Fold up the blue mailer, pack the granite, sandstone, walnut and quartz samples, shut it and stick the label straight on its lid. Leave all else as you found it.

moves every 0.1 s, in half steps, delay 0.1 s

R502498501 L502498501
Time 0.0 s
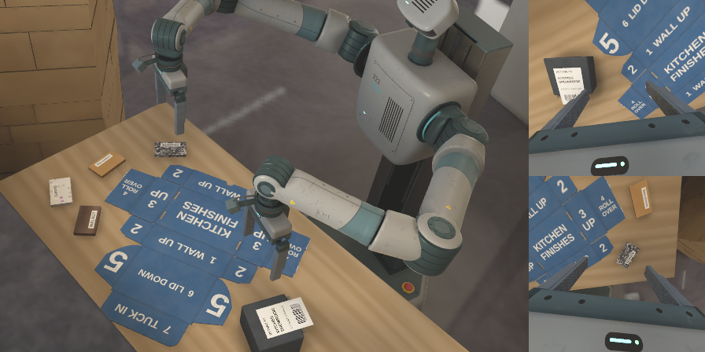C546 R462771559500600500453500588128e492716638 L527780453500600500453500588128e608723427

R502496501 L502496501
R502490501e499494493 L502490501e495494502
R502480501e498484495 L502480501e495484502
R504468502e498472495 L502466501e495472502
R504456502e498462495 L503456503e495460502
R504446502e498452495 L504446502e495450502
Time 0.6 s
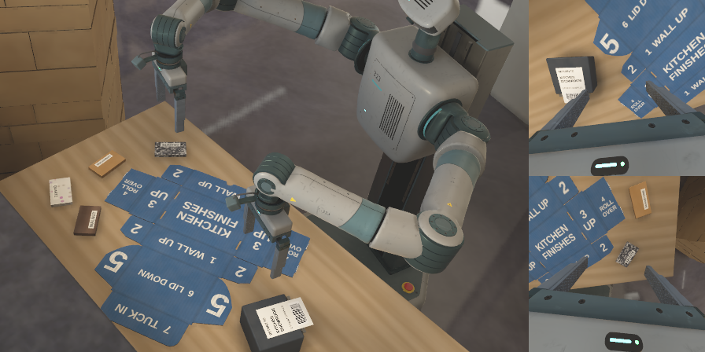C546 R462768559500600500453500588128e492713638 L527776453500600500453500588128e608720427

R502436501e499442493 L502436501e495442502
R502428501e501436494 L502426501e494436504
R502428501e501436492 L502428501e494438504
R502436501e501444494 L501436503e494442504
R502440501e499448493 L502442501e495446502
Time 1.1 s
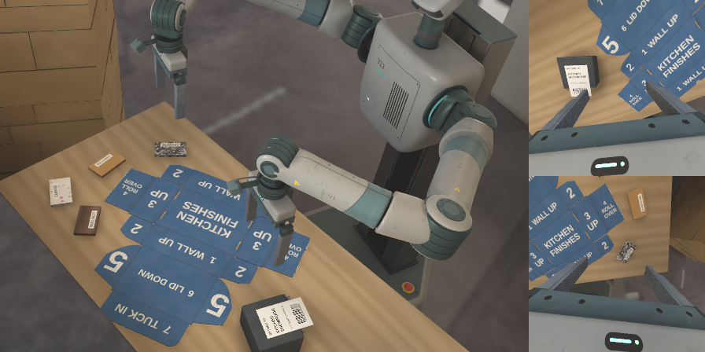C546 R462756559500600500453500588128e492702638 L527764453500600500453500588128e608709427

R502442501e499446493 L502442501e495446502
R502440501e499444493 L502440501e495446502
R502442501e498446495 L502440501e495446502
R504438502e498444495 L502440501e495444502
R501438503e498442495 L502438501e495442502
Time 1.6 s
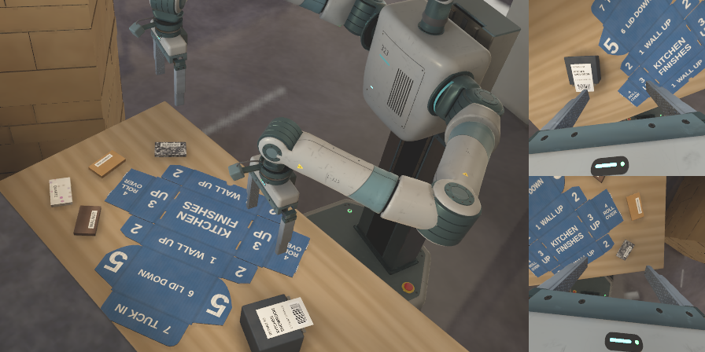C546 R462744559500600500453500588128e492691638 L527753453500600500453500588128e608698427

R501436503e498440495 L501436503e495440502
R502436501e499440493 L503434503e495438502
R504434502e499440493 L503434503e495438502
R504434502e499440493 L502434501e495440502
R504434502e499440493 L502436501e495440502
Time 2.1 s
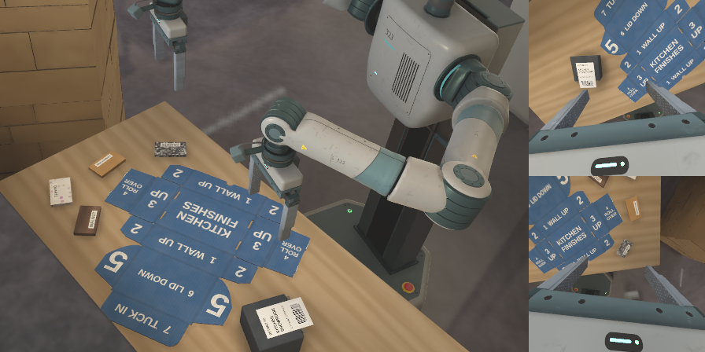C546 R462732559500600500453500588128e492679638 L527741453500600500453500588128e608686427

R502436501e499440493 L502436501e495440502
R502438501e499440493 L502438501e495440502
R502436501e499440493 L502436501e495440502
R502436501e499440493 L502434501e495440502
R502434501e499440493 L502434501e495440502
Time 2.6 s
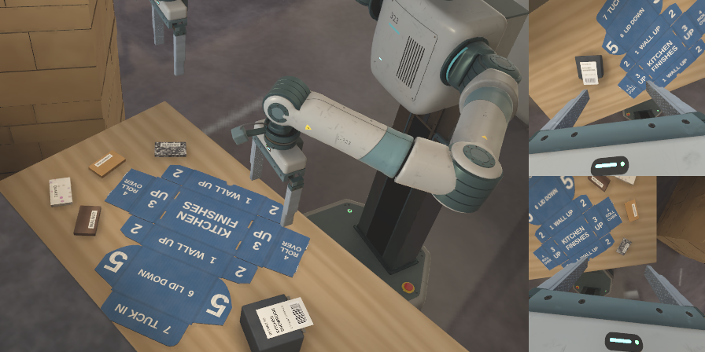C546 R462720559500600500453500588128e492666638 L527728453500600500453500588128e608674427

R504434502e499440493 L504434502e495440502
R504436502e499440493 L504436502e495440502
R504438502e499440493 L503438503e495440502
R501440503e499442493 L501440503e495440502
R501444503e498446495 L501444503e495444502
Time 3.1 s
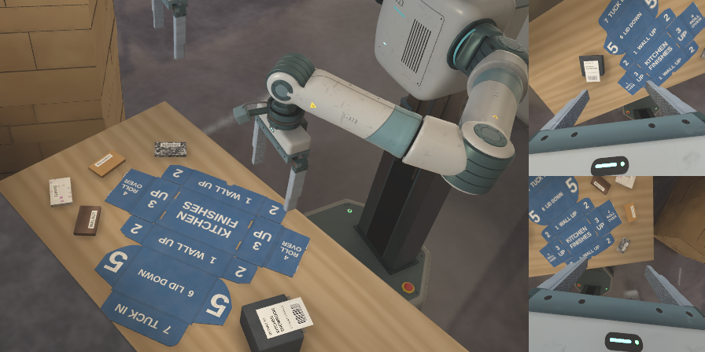C546 R462707559500600500453500588128e492652638 L527715453500600500453500588128e608659427

R501452503e498450495 L502452501e495450502
R502464501e498462495 L502462501e495462502
R504476502 L502476501
hold
hold
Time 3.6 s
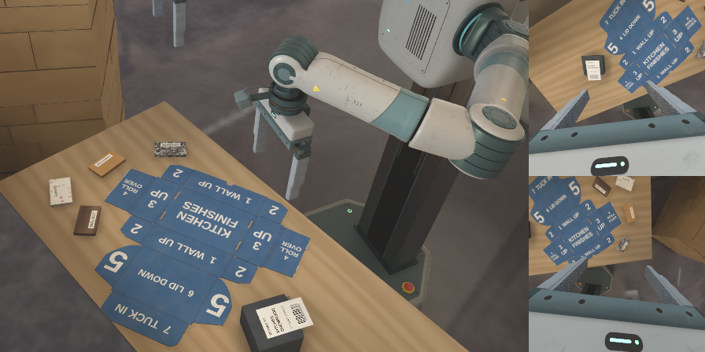C546 R462700559500600500453500588128e492645638 L527709453500600500453500588128e608652427

hold
hold
B501499501
L504496502 B503493507
B508483517
B513472528
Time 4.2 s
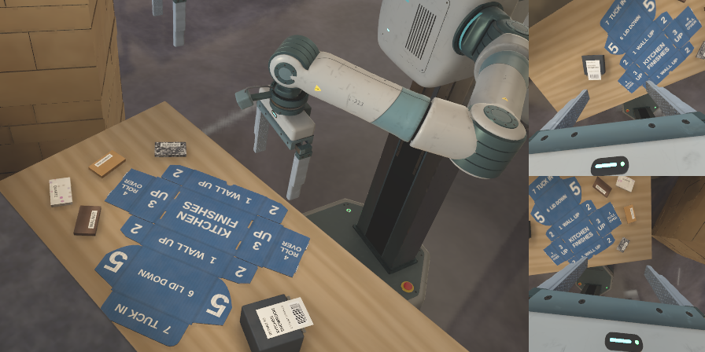C546 R461699557500600500452500587128e489644637 L528708452500600500451499587128e609651428

B518463537
R492502507 B522455544
B526449551
B530444557
B532440562
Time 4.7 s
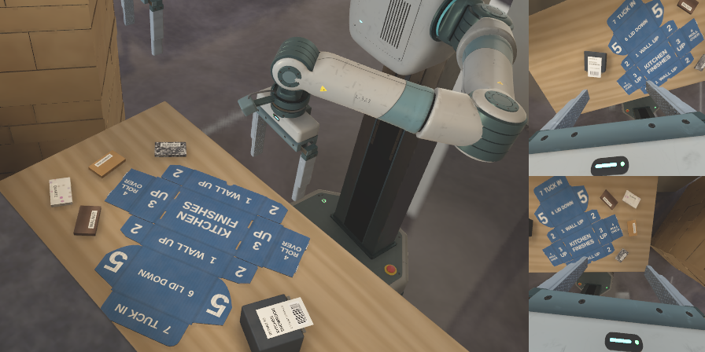C546 R446700545500600500440500580128e467644629 L528708451500600500440500580128e611651436

B533437565
B533437566
B533438564
B531441561
B529445556
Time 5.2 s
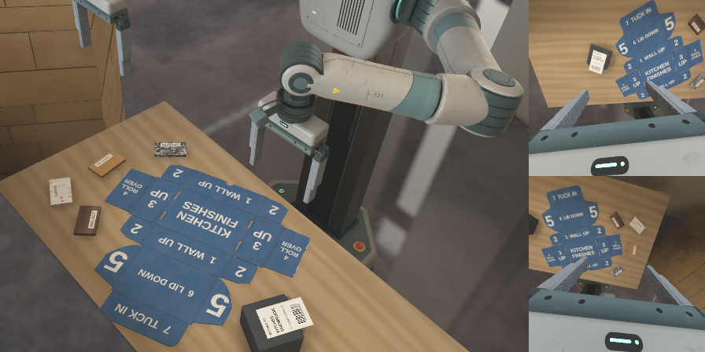C546 R428700518500600500422500562128e425644603 L531708448500600500422500562128e615651455

B525450550
B521457543
B516466535
B512476525
B507486515
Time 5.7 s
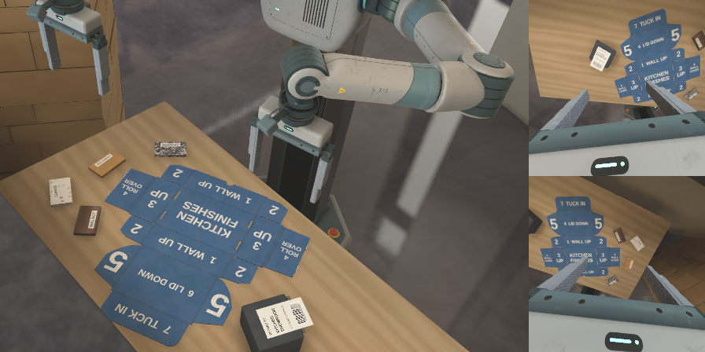C546 R420700501500600500414500551128e405644585 L532708446500600500414500550128e615651466

hold
hold
hold
hold
hold
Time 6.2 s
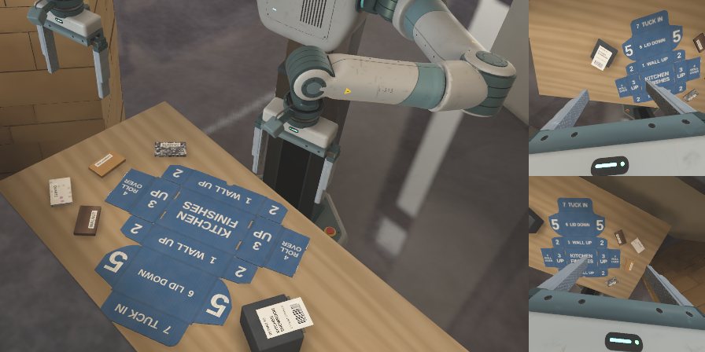C546 R422699500500600500413500550128e404644583 L534708446500600500413500549128e616651466

hold
hold
hold
hold
R574522481491522472460 L510530525500528500484
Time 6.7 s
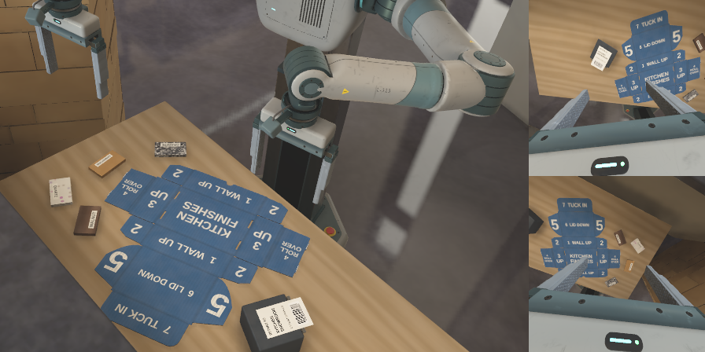C546 R421700500500600500413500550128e404644583 L533708446500600500413500550128e615651466

R642542457483544442460 L515562548500556500467
R702552439482568413460e483592497 L520590566500580500500
R717536431488578400460 L522598572500588500491
R690512442497574406460 L519586564500578500500
R652492453505564417460 L516570557500566500492
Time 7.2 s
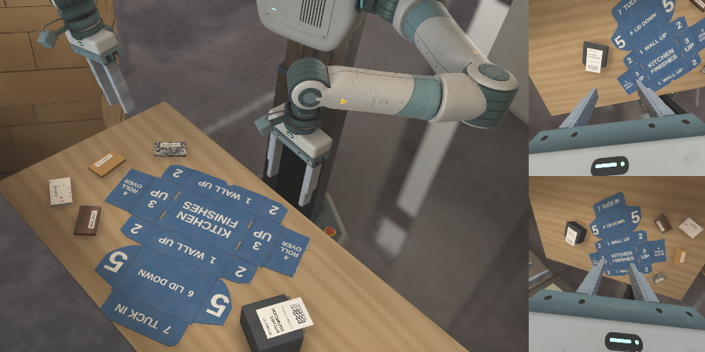C546 R449707491539591485442536573043e402655583 L536721455500600500440500580087e620658466

R618480464510556428460 L515556548500554500500
R599478467512552432486 L512552543500548500492e510522501
R584474467516550434500 L511550541500546500500e510524501
R573470468519548434500 L511550538500546500492e510524501
R564464466523546434500 L512550540502546499500
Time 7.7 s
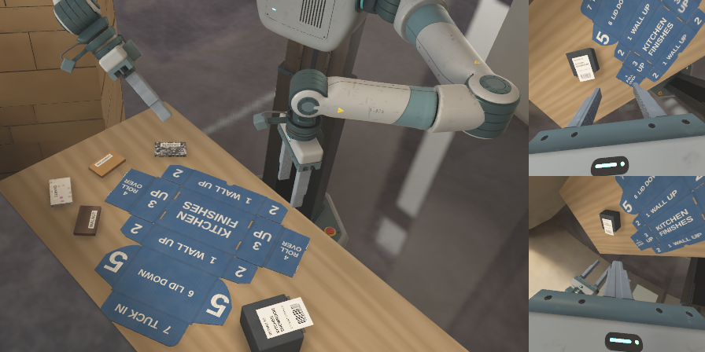C546 R473704482570564469499545589000e400670584 L538734464500600499476501597063e624665466

R560462467526548432500 L513552542502548499483
R554456459536556421500e500554507 L515566550500560500500
R547452452546564407500e497554517 L518582563501574502485
R529450442557572394500e498556516 L521594570500586500500
R507458440563572390500e497556521 L522596572500588500493
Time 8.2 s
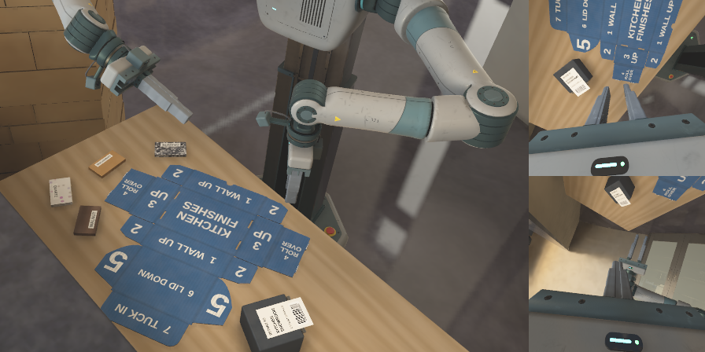C546 R483696475581535453545514588000e400678586 L541746472500600500512500599031e625670467

R489472447559562402500 L518582563500578500500
R477486458551550418500 L515564550500566500494
R472494466542540430500 L512550540500554500500
R471502471538536438500 L512544535500550500496
R468508474537536441500 L511540534500546500500
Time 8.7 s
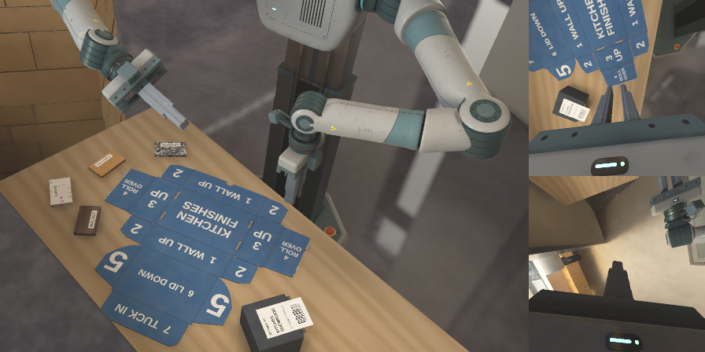C546 R480692464571508430562446557000e399687590 L544762484500600500560500580014e626680467

R463518477539534440500 L508538530500546500496
R459524479539534440500 L508538530500546500500
R455530480541536439500 L508538530500548500500e493516500
R443548480549542426500 L511544534500560500500e493514500
R433570483558550415500 L511548538500572500497
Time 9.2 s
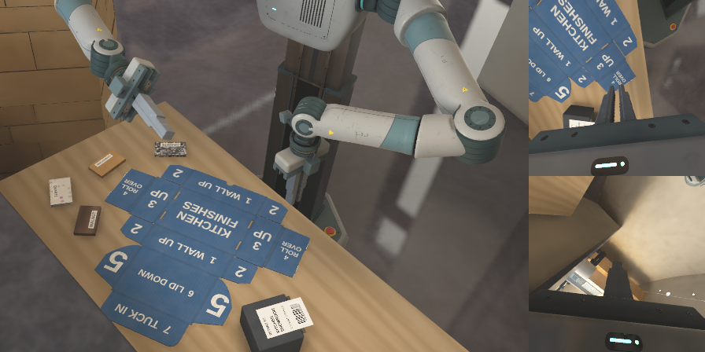C546 R473696460556503418545415528000e399690593 L546769489500600499580500560010e626683468

R432584493558550415500 L510544537500572500500
R441586501553546425500 L508536530500562500495
R448584509547540437500 L508530523500554500500
R453580512543538442500 L507526522500548500500
R456584517542538445500 L509524520500546500500
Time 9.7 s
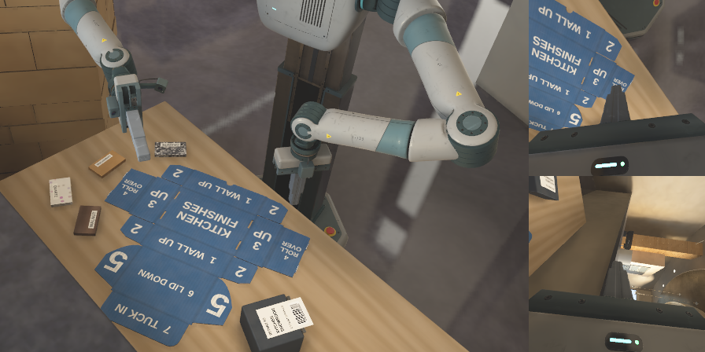C546 R459714459531514406493402483000e399696597 L548777495500600499599500517000e624686468

R461590524541538446500 L506522520500546500500
R462594530541538446500 L505520518500546500500
R462600537542540445500 L505520518500548500500
R461624557551550437500 L506524520500558500500
R462656583562560427500 L507530522500564500500
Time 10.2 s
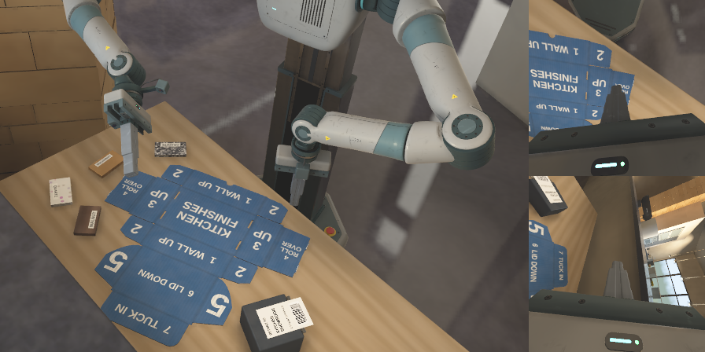C546 R452730463516530406456417466000e399701600 L548781498500600500599500488000e623687468

R468678613571570423500 L508534526500552500500
R476686637576576423500e508546530 L509534528500532500500
R488680658576578430500e508540530 L510534529
R498670673576576437500e507534529 L509534528
R511654688577576446500e507532529 L509536528
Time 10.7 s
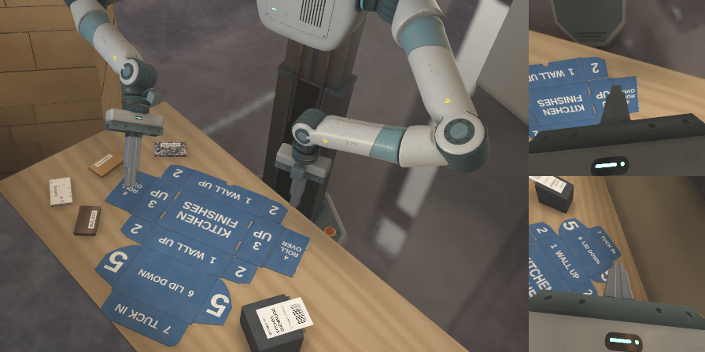C546 R447768490499571430407474476000e401712608 L550789503500600500592500462000e621692468

R520640701577574453500e507530529 L509536528
R529622715578572462500e508528526 L510536529
R531604722578570469500e506526527 L509534528
R534580726578566476500e507522524 L507534529
R533568714574560484500e508522523 L508540526
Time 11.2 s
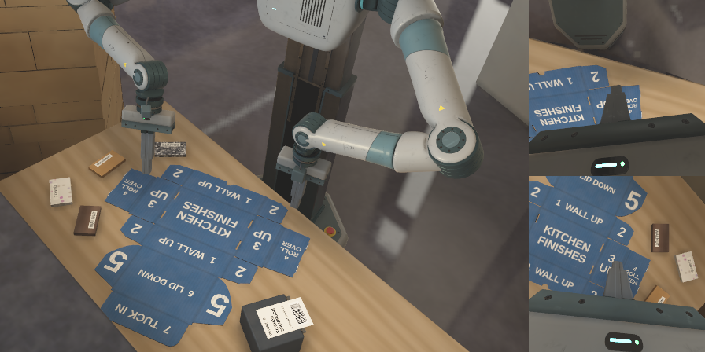C546 R451790526498595470401502515000e402717613 L552795508500600500593500462000e620697469

R527588658555542489500e517536518 L506570520
R519618593533524495500e527550508 L505600511
R510622539 L503604505
R503600512 L501586502
R501560504 L501552502
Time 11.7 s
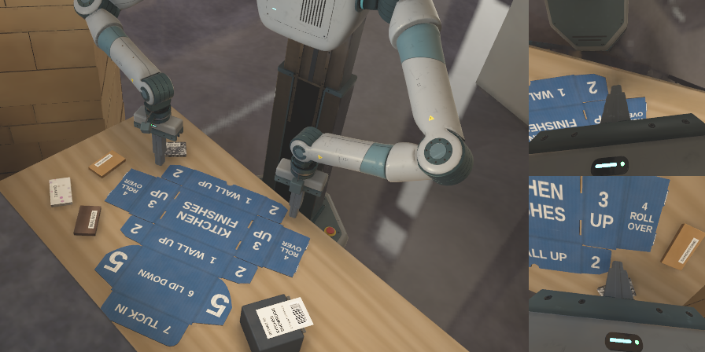C546 R455812550500600500408500538000e406725618 L552812510500600500593500462000e618708472

hold
hold
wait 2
R501506502 L501506502
R501510502 L501510502
R501512502500500500500 L501512502
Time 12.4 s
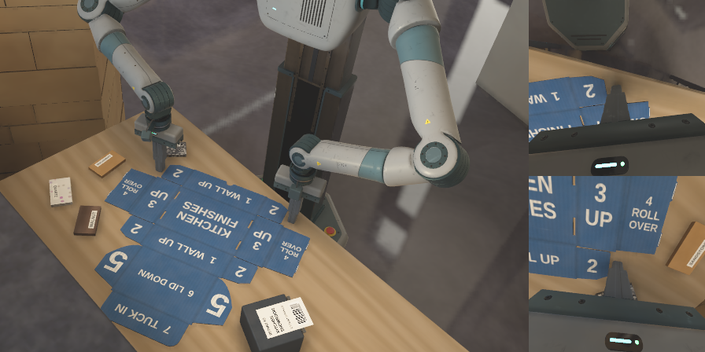C546 R455815550500600499407500538000e407727618 L552815511500600500593500462000e618710473

hold
hold
hold
R508506497 L492506506
R514502496 L484502508
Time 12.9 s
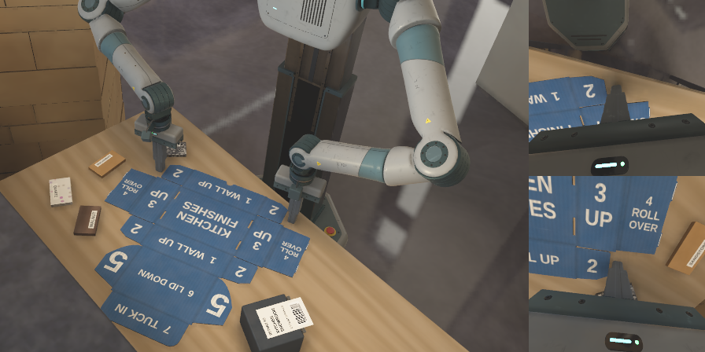C546 R455815550500600500407500538000e407727617 L552815511500600500593500462000e618709473

R522500493 L478502510
R525500490 L473500513
R522500493 L480500509
R515498497 L487498506
R512490497 L493492504e492492496
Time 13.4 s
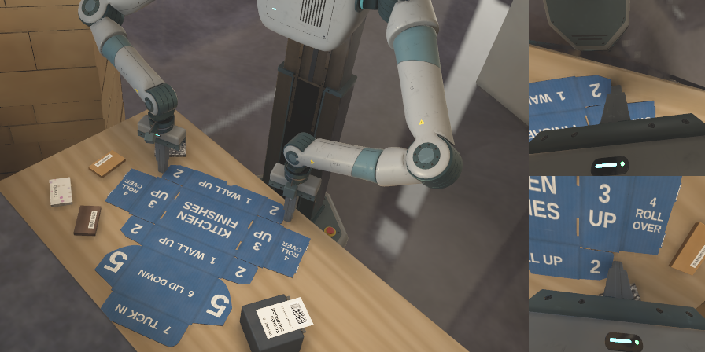C546 R457815549499600500408499538000e408728616 L549815512501600499592499462000e614711473

R512482497 L493482504
R512468497 L492468506
R516458494 L488456508
R522448493 L482448510
R528442491 L476442511
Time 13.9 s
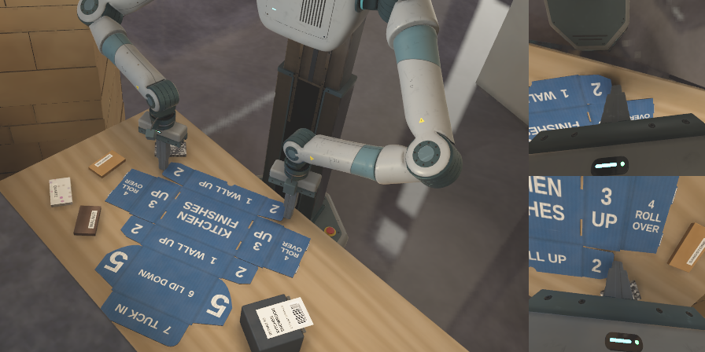C546 R458811549499600500408499538000e408727615 L549811512501600499593499462000e613708472

R539440486 L465440516
R539448486 L463446517
R509480499 L493478504
R470518513 L531518489
R453566520e492498542 L550566481
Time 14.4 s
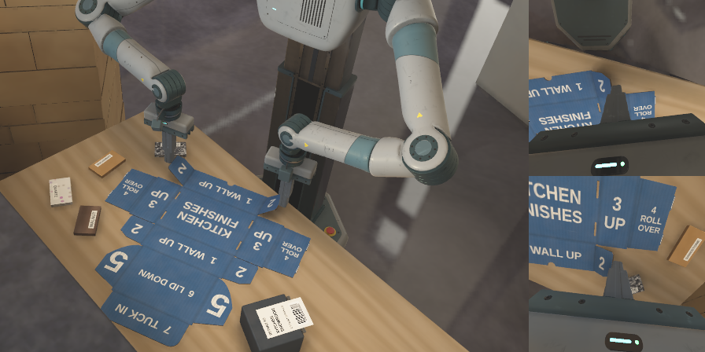C546 R461803548500600500407500538000e407726613 L546803513501600500593499462000e611704470

R457592519 L547592483
R487574509 L518574495
R509536499499500498500 L493534504499500503500
R525488490494500487500 L476488511504500514500
R533462488489500476500 L470462513510500525500
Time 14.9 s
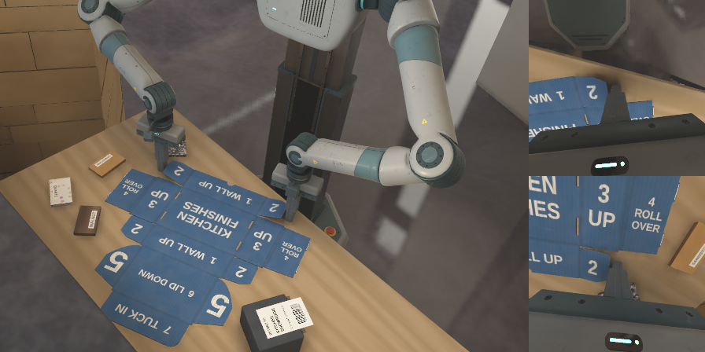C546 R457814550501600500407501538000e408727617 L550814512500600500593500462000e616709473

R537448487486500468500 L467450515513500534500
R546446486487500466500 L457446519515500536500
R551452483488500472500 L452452522513500530500
R556460479492500477500 L446458524510500522500
R556466476 L444466524
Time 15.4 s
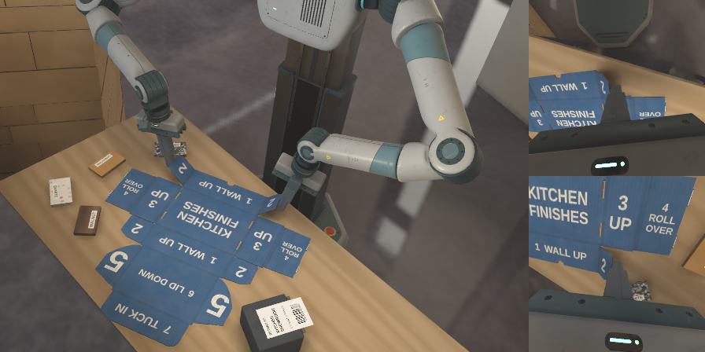C546 R465806547520598492410521537000e405724622 L542806515480598508590522463000e625706473

R558474475 L442474525
R561484476500500500500 L440484526500500500500
R564496476499500503500 L439496527498500497500
R562510478501500504500 L441510527
R558520478502500506500e534532443 L443522526497500495500
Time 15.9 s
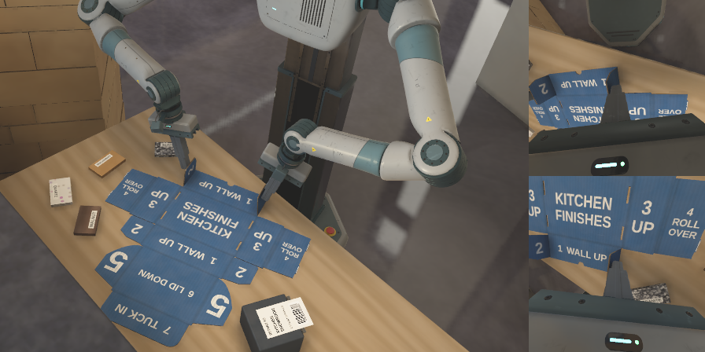C546 R477802541523597490410525537000e409729614 L530802520478597509590524463000e613709472

R551532483502500506500e535532448 L451532524497500495500
R545538484502500506500 L457538519497500495500
R535542488503500508500 L467542515497500492500
R526542492504500509500 L476540511496500491500
R518536495506500513500 L484536508495500489500
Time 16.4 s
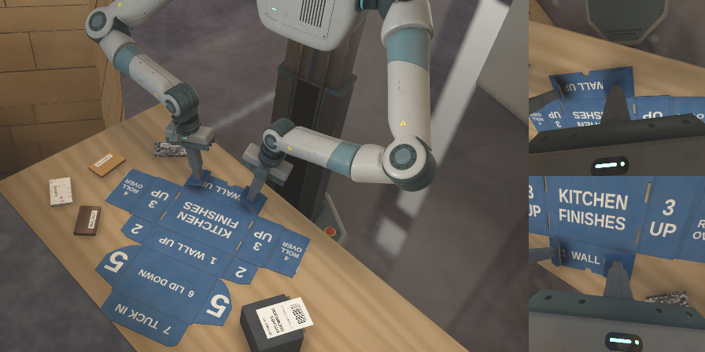C546 R485809538519598492409520537000e415734606 L522809523482598508591520463000e602714474

R509522499504500514500 L495522503494500487500
R487482506503500512500 L517484496495500489500
R461442517504500509500 L543442485496500491500
R419422530504500514500 L581424467494500487500
R386428535508500519500 L606428443492500481500e560418467
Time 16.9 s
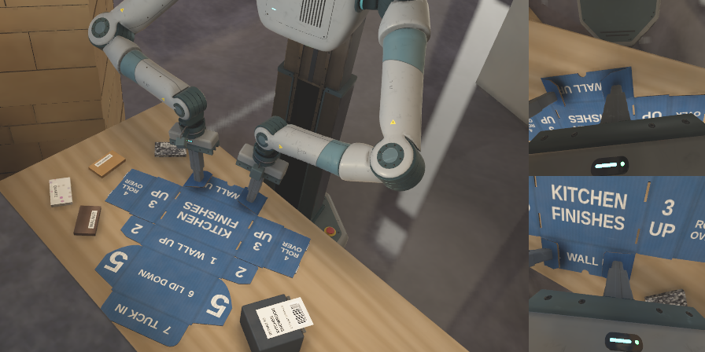C546 R483808539511599495408512538000e417736602 L523808522489599504592512462000e596714474

R367454500509500520500 L596454406491500480500
R362478453508500516500 L567478370493500483500
R369498405e485456460 L528498341
R377508378e499464441 L504508326
R385512365e510472428 L489512322501500497500
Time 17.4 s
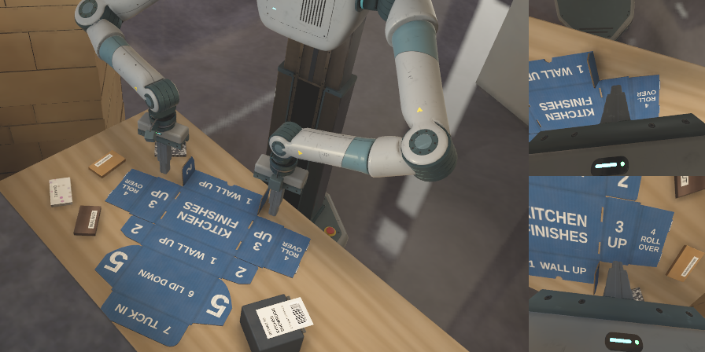C546 R456801530501600500408501538000e409723601 L537801497500600500592500462000e609698468

R390516362e520480419 L481516322
R397532362e535492412 L477532330
R411550367e549504404 L473550342
R436564398 L476564381
R463568434 L481568426
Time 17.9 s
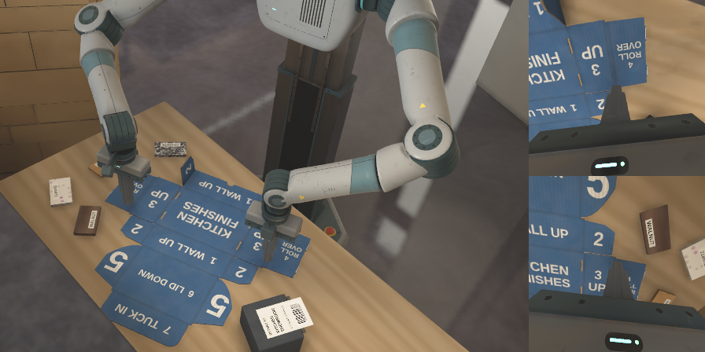C546 R437807506501600501408501538000e413721588 L533807467500600501592500462000e607695467

R483552468 L489550466
L496528491
L500510500
hold
hold
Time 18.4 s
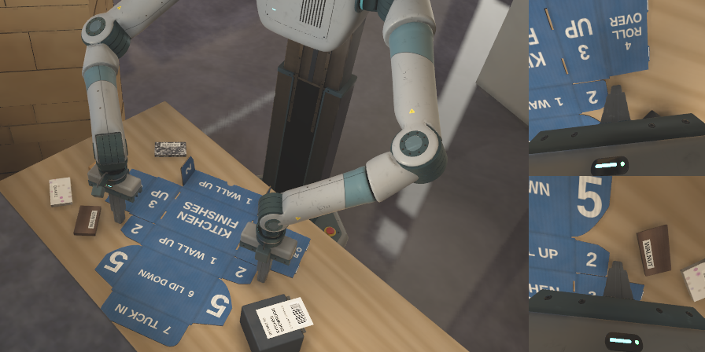C546 R434815500501600500408500538000e419724581 L531815460500600500592500462000e603701469

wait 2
R509500499 L492500506
R517500496 L484500508
R522500493 L479500512
R522500493 L479500512
R518498495
